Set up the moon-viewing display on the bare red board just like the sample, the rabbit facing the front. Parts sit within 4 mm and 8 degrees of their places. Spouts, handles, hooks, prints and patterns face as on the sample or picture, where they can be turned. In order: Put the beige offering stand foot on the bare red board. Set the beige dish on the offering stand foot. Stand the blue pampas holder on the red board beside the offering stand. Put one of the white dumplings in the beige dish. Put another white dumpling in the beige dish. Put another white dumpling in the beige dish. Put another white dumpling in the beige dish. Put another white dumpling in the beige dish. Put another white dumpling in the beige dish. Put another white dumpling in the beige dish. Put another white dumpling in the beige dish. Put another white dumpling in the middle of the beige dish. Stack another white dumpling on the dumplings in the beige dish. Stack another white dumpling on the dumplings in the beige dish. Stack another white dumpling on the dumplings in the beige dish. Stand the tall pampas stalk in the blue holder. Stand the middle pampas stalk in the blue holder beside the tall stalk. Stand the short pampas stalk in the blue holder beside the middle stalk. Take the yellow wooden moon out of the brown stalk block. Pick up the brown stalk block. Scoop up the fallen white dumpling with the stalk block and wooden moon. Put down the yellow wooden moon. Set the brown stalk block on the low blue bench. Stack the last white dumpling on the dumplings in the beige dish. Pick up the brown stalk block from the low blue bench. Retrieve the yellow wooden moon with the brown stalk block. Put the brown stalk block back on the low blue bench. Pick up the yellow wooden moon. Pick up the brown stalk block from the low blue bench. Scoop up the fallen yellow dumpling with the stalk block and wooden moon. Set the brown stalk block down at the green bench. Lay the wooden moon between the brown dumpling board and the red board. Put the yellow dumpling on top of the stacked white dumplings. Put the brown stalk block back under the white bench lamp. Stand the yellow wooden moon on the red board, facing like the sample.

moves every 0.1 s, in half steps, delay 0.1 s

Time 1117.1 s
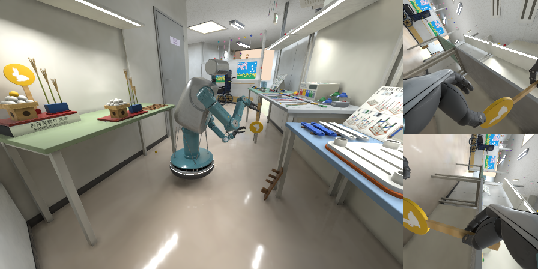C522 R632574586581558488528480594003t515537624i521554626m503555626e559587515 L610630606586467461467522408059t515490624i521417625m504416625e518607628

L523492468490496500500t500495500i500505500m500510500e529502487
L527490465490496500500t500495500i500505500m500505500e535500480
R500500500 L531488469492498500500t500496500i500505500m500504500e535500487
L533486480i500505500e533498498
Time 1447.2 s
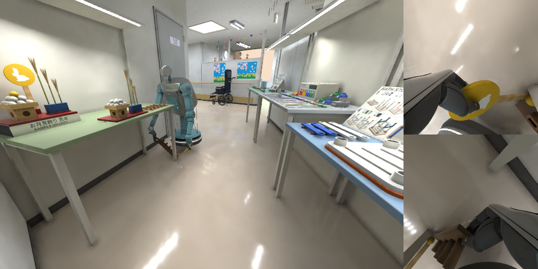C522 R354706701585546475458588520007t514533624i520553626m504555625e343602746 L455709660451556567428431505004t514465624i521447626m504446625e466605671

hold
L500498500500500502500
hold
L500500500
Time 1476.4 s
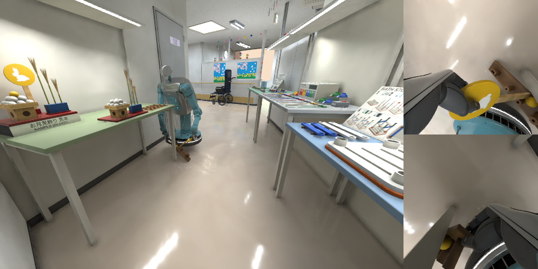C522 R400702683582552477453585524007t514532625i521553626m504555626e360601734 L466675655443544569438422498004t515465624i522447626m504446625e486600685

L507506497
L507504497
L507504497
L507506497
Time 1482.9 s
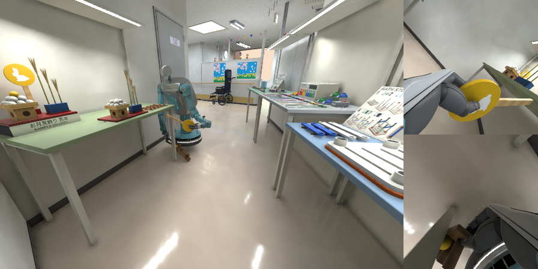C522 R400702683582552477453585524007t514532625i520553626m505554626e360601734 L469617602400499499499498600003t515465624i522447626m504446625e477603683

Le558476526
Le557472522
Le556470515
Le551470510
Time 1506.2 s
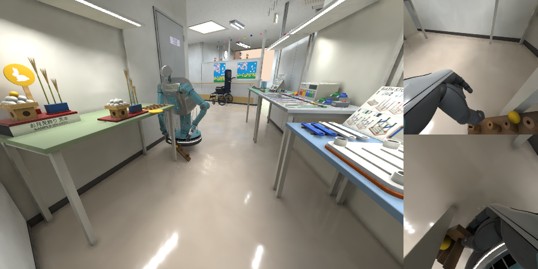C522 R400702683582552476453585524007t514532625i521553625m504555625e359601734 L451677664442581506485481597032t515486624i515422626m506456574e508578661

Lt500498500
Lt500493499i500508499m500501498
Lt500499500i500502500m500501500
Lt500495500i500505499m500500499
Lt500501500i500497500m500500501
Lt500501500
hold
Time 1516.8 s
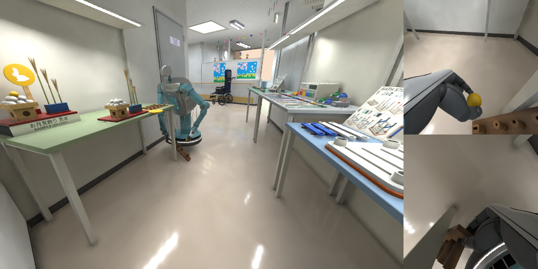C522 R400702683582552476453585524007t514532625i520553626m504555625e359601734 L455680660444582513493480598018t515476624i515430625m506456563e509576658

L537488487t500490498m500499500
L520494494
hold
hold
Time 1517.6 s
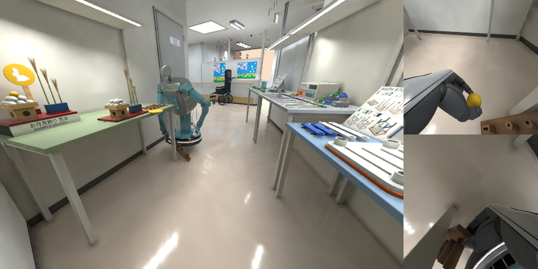C522 R400702683582552477453585524007t514532625i520553626m504555625e359601735 L464678658444582513493480598019t515476624i515430625m506455563e511571655

R485472503502498511500
R483466503504496513500
R481464504503496515500
R481464502503494515500 L500500498
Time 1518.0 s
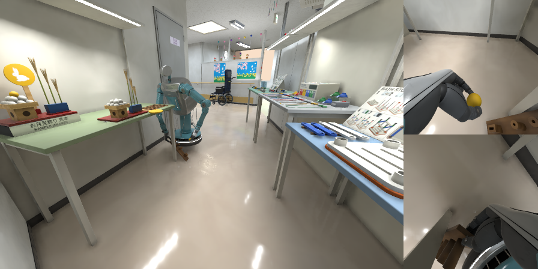C522 R397696683577561480444579525007t514532625i520553626m504555625e351602738 L464678658444582513493480598019t515476624i515430625m506455563e511571655

R481466504503492515500
R481468504503490515500e473492493
R481470504503490515500e475490491
R481472504504488513500e480492490
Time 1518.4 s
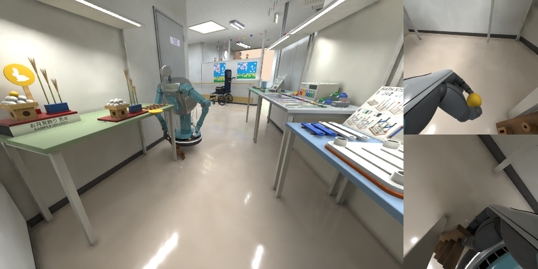C522 R392690684569571486433570523007t514532625i520553626m504555625e345600739 L464678657444582513493480598019t515476624i515430625m506455563e511571655

R481476504504488513500e483494493
R481478504502486513500e485494493
R480478506501486515500e485494491
R482478507501484515500e487494491
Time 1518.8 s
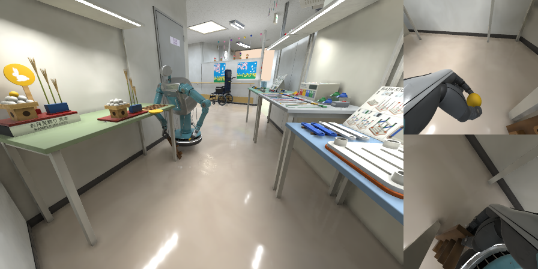C522 R388685685562578493423562518007t514532625i520553626m504555625e341599737 L464678657444582513493480598019t515476624i515430625m506455563e511571655

R482480507502484513500e487494491
R482484507502482513500e487494491
R482486507500482512500
R482486509500480512500
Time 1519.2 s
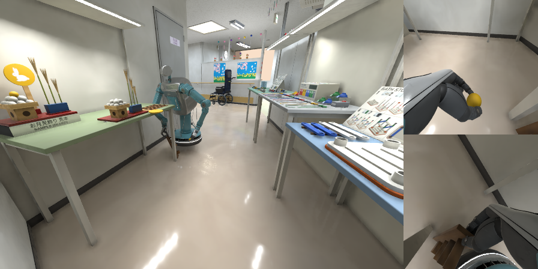C522 R384682687553585501415553508007t514532625i520553626m504555625e338597736 L464678657444582513493480598019t515476624i515430625m506455563e511571655

R482486509500480512500
R484488509498478512500
R484490509498478512500
R484492511498476512500
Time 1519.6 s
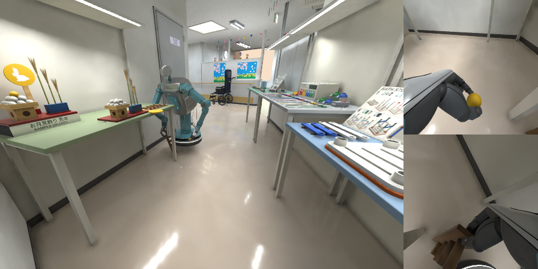C522 R380679689544590507410544494007t514532625i520553626m504555625e335596735 L464678657444582513493480598019t515476624i515430625m506455563e511571655

R484492511498476512500
R484494511498474510500e485490495
R483494513498474510500e483490494
R485494513496474507500e482492498
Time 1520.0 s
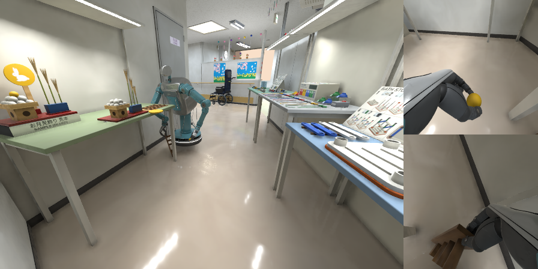C522 R376678692534593512410536477007t514532625i520553626m504555625e333594735 L464678657444582513493480598019t515476624i515430625m506455563e511571655

R485494513496472507500e481492502
R485496513496472507500e481490502
R483496513497472505500e479490504
R485498513497472504500e479490504
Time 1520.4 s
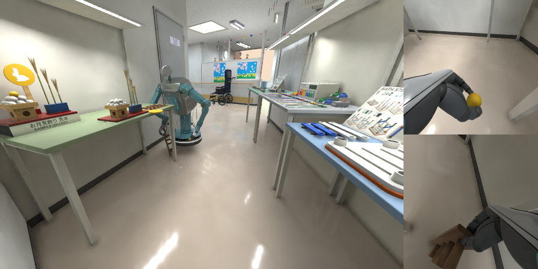C522 R372678695525596516414529458007t514532625i520553626m504555625e329592736 L464678657444582513493480598019t515476624i515430625m506455563e511571655

R489498512497476504500e481492504
R492498509500482502500e487494502
R495498505500490500500e492496500
hold
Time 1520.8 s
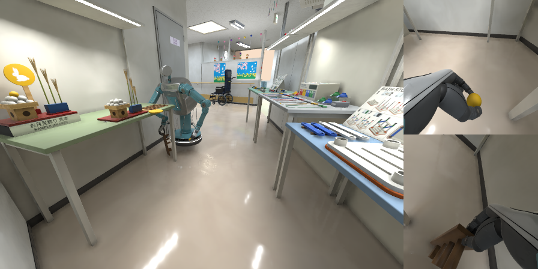C522 R370677697520596518421527444007t514532625i520553626m504555625e325591736 L464678657444582513493480598019t515476624i515430625m506455563e511571655

hold
hold
Re502506513
Re509520535
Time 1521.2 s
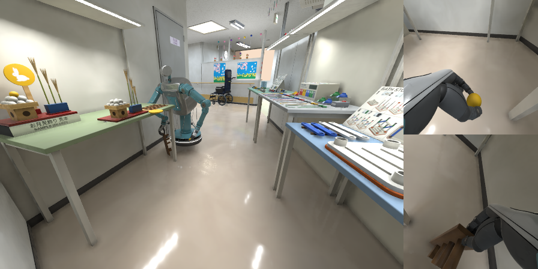C522 R370677697520596518422527444007t514532625i520553626m504555626e324590737 L464678657444582513493480598019t515476624i515430625m506455563e511571655

R500498500500498500500e516530550
Re522532555
Re526530554
Re531528551
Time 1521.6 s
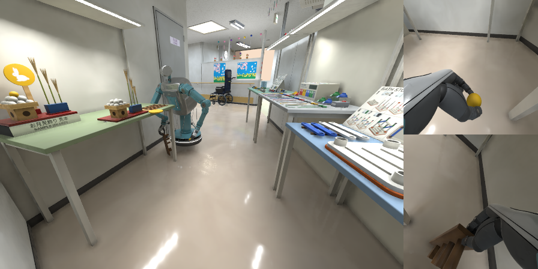C522 R370677697520596518422527443007t514533625i520553626m504555626e327596746 L464678657444582513493480598019t515476624i515430625m506455563e511571655

Re535526550
Re534520542
hold
hold
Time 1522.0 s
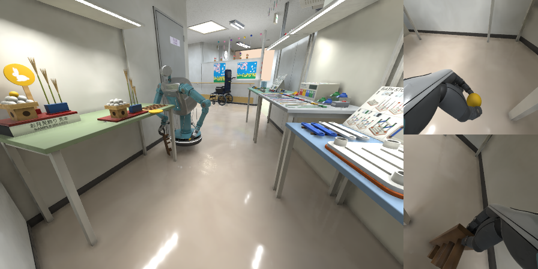C522 R369677697520596518422527443007t514533625i520553626m504555626e334601756 L464678657444582513493480598019t515476624i515430625m506455563e511571655

hold
R500498500 B499500501
B496503509
B489507524
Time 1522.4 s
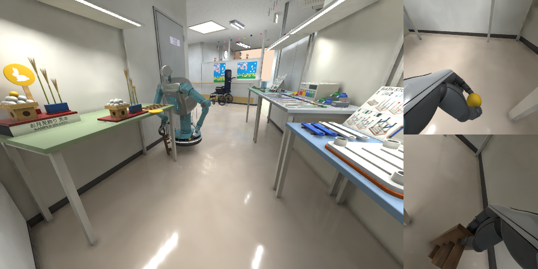C522 R370677697520596518422526443007t514533625i520553626m504555626e335601757 L465678658444582513493480598019t515476624i515430625m506455563e511571655

B481512541
B474515554
B471517561
B472517561
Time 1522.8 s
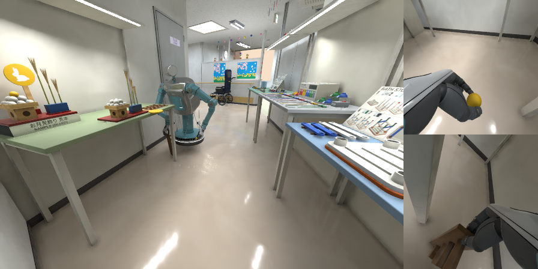C522 R389677692517596520431526433007t514533625i520553626m504555626e344601748 L488678666443582506480480596019t515476624i515430625m506455563e531571667

B475515554
B481512541
B489507525
hold
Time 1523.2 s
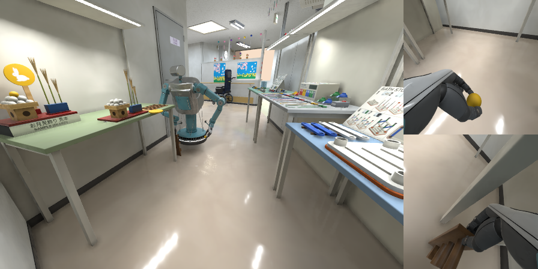C522 R411677690514596522441526423006t514533624i520553626m504555626e359601737 L513678678443582497466480592019t515476624i515430625m506455563e557571688

hold
hold
hold
hold
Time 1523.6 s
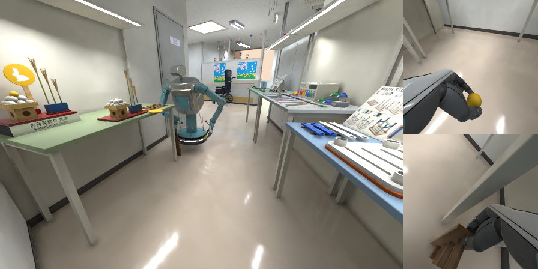C522 R411677689514596522442526423007t514533624i520553626m504555626e360601736 L513678679443582497465480592018t515476624i515430625m506455563e559571690

R495498493
R491500486500500498500
R487500481
R486500479500502498500
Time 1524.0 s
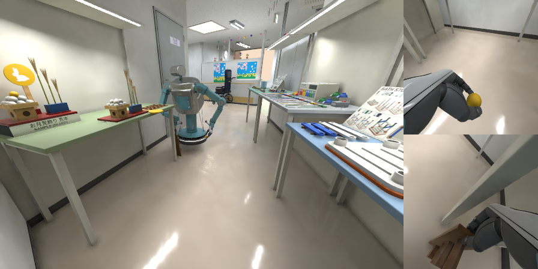C522 R410678688515596523442527423007t514533624i520553626m504555626e360601736 L513678679443582497465480592018t515476624i515430625m506455563e559571690

R486500479501502496500
R486500479 Lt502490498
R486500479
R486502481500500498500
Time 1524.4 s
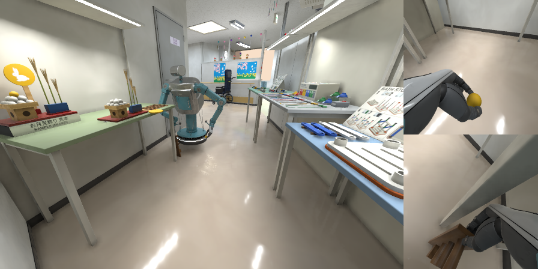C522 R407678683516596522442528424007t514533624i520553626m504555626e359600734 L513678679443582497465480592019t515476624i515430625m506455563e559571690

R491504486501500496500
R494504491
R497504495
hold
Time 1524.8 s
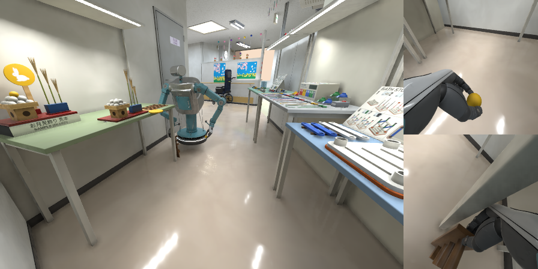C522 R405679680518596523442529424006t514533624i520553626m504555626e358599733 L513678679443582497465480592019t516476624i515430625m506455563e559571690

R500504502
hold
hold
R498502500
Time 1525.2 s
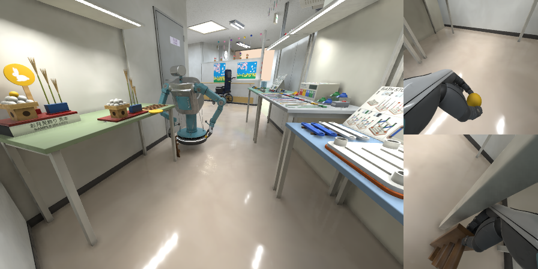C522 R405679680518596523442529424006t514533624i520553626m504555625e358599733 L513678679443582497465480592019t516476624i515430625m506455563e559571690

R496504497i499478489m500491496
R495504493
R495504493
R493504493
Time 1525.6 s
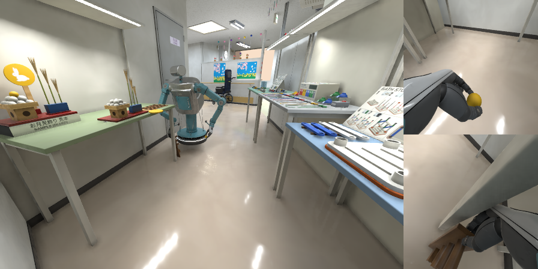C522 R404679679518596523442529424006t514533624i521553626m503555626e358599732 L513678679443582497465480592019t516476624i515430625m506455563e559571690

R494504491
R494502491
R494502491e498496489
R493502493e498496489
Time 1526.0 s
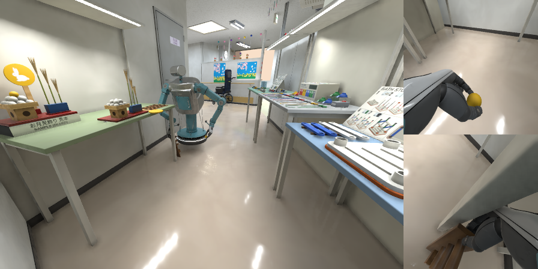C522 R403680677518596523442529424006t514533624i521553626m503555626e358599731 L513678679443582497465480592019t516476624i515430625m506455563e559571690

R495502493
Lt500490498
hold
hold
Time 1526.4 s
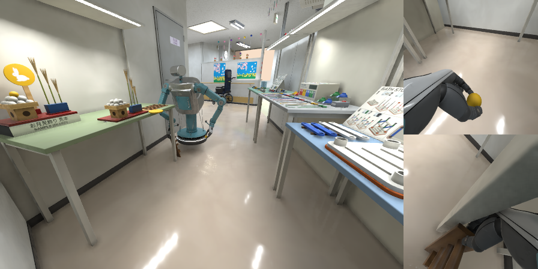C522 R402680676518596523442529424006t514533624i521553626m503555626e358598730 L513678679443582497465480592019t515476624i515430625m506455563e559571690

R500502500t503518494i499489495m501495497
Rt501500500i500499500m500499500
Rt500499500i500501500m500501500
Rt500499500i500501500m500502500
Rt500499500i500502500m500503500
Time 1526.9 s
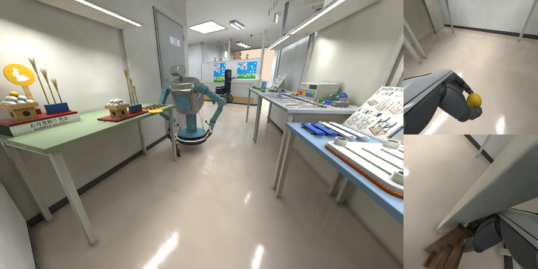C522 R402680676518596523442529424010t514531625i521554626m503556626e358598730 L513678679443582497465480592018t515476624i515430625m506455563e559571690

R502500502t500498500i500503500m500503500
Rt501494499i500511499m500509499
R502500502t501494499i500511499
R502500502t501498500m501506500
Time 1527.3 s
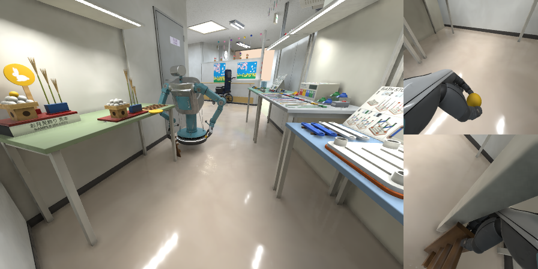C522 R402680676518596523442529424017t514528625i521559626m503560626e358598730 L513678679443582497465480592018t515476624i515430625m506455563e559571690

Rt501501500i500503500
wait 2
Rt500501500
hold
R498500498
hold
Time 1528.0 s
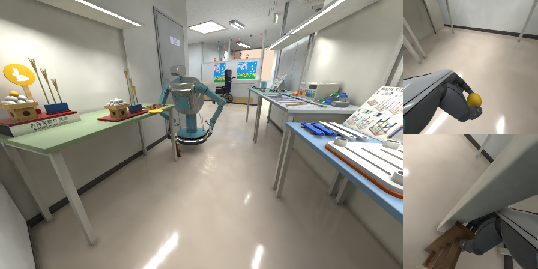C522 R403680677518596523442529424025t515527624i521567625m504566626e358599730 L513678679443582497465480592018t515476624i515430625m506455563e559571690

hold
hold
R498490500t500494500i500506500m500506499
R494478499t500489500i500511500m500512499
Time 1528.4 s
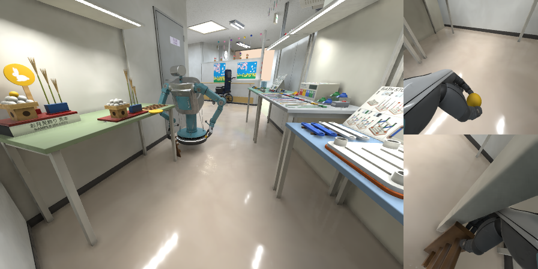C522 R402680676518596523442529424025t515527624i521567625m504566626e358598730 L513678679443582497465480592018t515476624i515430625m506455563e559571690

R492468498t500484500i500516500m500516500
R491466502500500502500t500482500i500517500m500517500
R497472516499492504500t500482500i500518500m500517500
R502478531496484507500t500483500i500517500m500518500
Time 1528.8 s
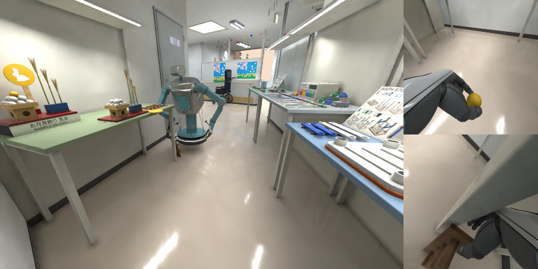C522 R401674676518596523442529424056t515512624i521583626m504583625e355597731 L513678679443582497465480592018t515476624i515430625m506455563e559571690

R505482544494480509500t500486500i500511500m500514500e478496518
R509484549494478509500i500507500e480496518
R508488542496478509500
R506490532496480509500
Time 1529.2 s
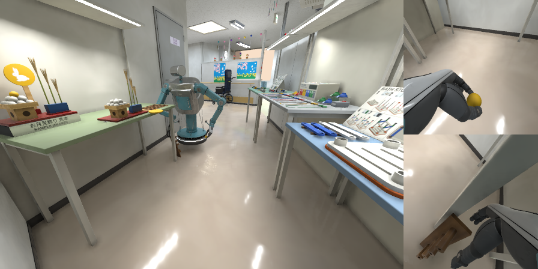C522 R402670684509597521452522415094t515493624i521601626m504601625e351597735 L513678679443582497465480592018t515476624i515430625m506455563e559571690

R506494520494476511500
R505496513493472513500
R507496507493468513500
R507498504491466515500
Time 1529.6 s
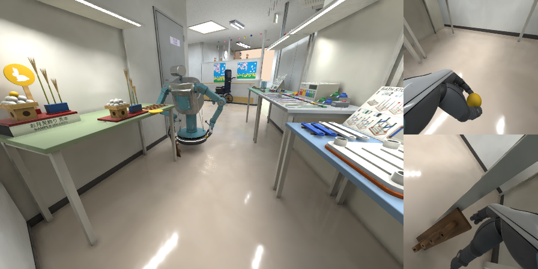C522 R403669689498599517466515407095t515492624i521602626m504602625e349596737 L513678679443582497465480592018t515476624i515430625m506455563e559571690

R508500502491466515500e496494487
R508500500491464515500e497494483
R506498499491464515500e496494487
R506500499491466516500
